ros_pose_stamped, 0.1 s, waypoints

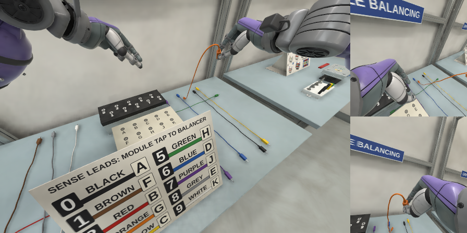R 560 -146 377, 47 44 -77, 87 -5 50, 1, tips 15 35 124, 16 58 125, 7 45 63, -10 42 56. L 515 110 370, 12 -63 -77, -98 -19 0, 15, tips 15 -25 125, 15 -67 125, 6 -43 75, -10 -40 66. Base. Head 0 46. Camera 149 0 509, 70 0 -72, 0 -100 0
right_pose: {position: {x: 0.5601, y: -0.1461, z: 0.3774}, orientation: {x: 0.641, y: 0.687, z: 0.340, w: 0.022}}
right_gripper: {position: 0.0013}
right_thumb: {thumb_x: 0.0150, thumb_y: 0.0354, thumb_z: 0.1241}
right_index: {index_x: 0.0158, index_y: 0.0580, index_z: 0.1252}
right_middle: {middle_x: 0.0067, middle_y: 0.0452, middle_z: 0.0634}
right_ring: {ring_x: -0.0100, ring_y: 0.0424, ring_z: 0.0560}
left_pose: {position: {x: 0.5151, y: 0.1096, z: 0.3696}, orientation: {x: 0.726, y: -0.598, z: 0.260, w: 0.217}}
left_gripper: {position: 0.0152}
left_thumb: {thumb_x: 0.0148, thumb_y: -0.0251, thumb_z: 0.1245}
left_index: {index_x: 0.0152, index_y: -0.0675, index_z: 0.1250}
left_middle: {middle_x: 0.0065, middle_y: -0.0431, middle_z: 0.0747}
left_ring: {ring_x: -0.0099, ring_y: -0.0402, ring_z: 0.0662}
base: {forward: 0.0000, left: 0.0000, turn_left: 0.000}
head: {pan: 0.001, tilt: 0.799}

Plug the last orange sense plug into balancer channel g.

right_pose: {position: {x: 0.5834, y: -0.1152, z: 0.4296}, orientation: {x: 0.551, y: 0.705, z: 0.446, w: 0.003}}
right_gripper: {position: 0.0006}
right_thumb: {thumb_x: 0.0168, thumb_y: 0.0491, thumb_z: 0.1198}
right_index: {index_x: 0.0178, index_y: 0.0457, index_z: 0.1207}
right_middle: {middle_x: 0.0067, middle_y: 0.0452, middle_z: 0.0632}
left_pose: {position: {x: 0.5221, y: 0.0897, z: 0.3689}, orientation: {x: 0.724, y: -0.601, z: 0.260, w: 0.219}}
left_gripper: {position: 0.0147}
left_thumb: {thumb_x: 0.0153, thumb_y: -0.0257, thumb_z: 0.1241}
left_index: {index_x: 0.0148, index_y: -0.0671, index_z: 0.1249}
left_ring: {ring_x: -0.0099, ring_y: -0.0402, ring_z: 0.0663}
base: {forward: -0.0009, left: -0.0002, turn_left: 0.000}
